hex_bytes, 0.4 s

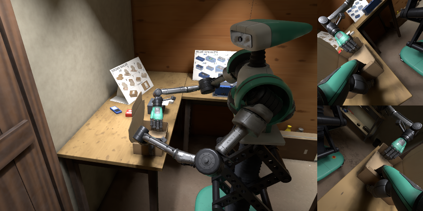R -3 754 1130, 1 100 1, -3 1 -100, 3, tips 16 47 123, 21 66 125, 5 64 123, -12 62 120, -27 66 109. L -47 755 887, -1 100 0, -27 0 -96, 4, tips 16 -46 121, 21 -65 124, 4 -64 123, -12 -63 121, -27 -67 109. Base. Camera 1572, -1 46 89, 100 1 0

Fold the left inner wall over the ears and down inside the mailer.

800800800800800800FFF7F677A84D8068648278058238007FB81A8067FF7F28008028287F9800800800FF37F187C85D7FE7C78237FC8058028008107FB800811800800800800
